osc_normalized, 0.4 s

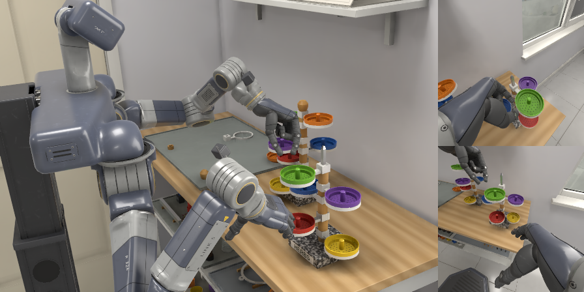R 322 -293 1072, -13 48 -87, 99 12 -8, 96, tips 15 -12 123, 21 106 124, 4 106 125, -13 107 122, -28 104 102. L 487 -89 1144, -9 -46 -88, -98 19 0, 9, tips 15 -30 124, 15 -63 126, 7 -45 63, -10 -41 57, -22 -41 52. Base. Camera 6 -1150 1631, 26 89 -37, 95 -31 -7

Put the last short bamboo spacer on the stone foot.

[0.000, 0.002, 0.001, 0.000, 0.000, 0.000, -1.00, 0.000, 0.000, 0.000, 0.000, 0.000, 0.000, 0.000, 0.000, 0.000, 0.000, 0.000, 0.000, 0.000, 0.000, 0.000, -0.067, 0.601, -0.088, -0.005, -0.005, 0.128, 0.74, 0.000, 0.010, 0.005, 0.000, -0.014, -0.005, 0.000, 0.010, 0.049, 0.000, -0.003, 0.025, -0.002, -0.001, 0.022, 0.000, 0.000, 0.000]
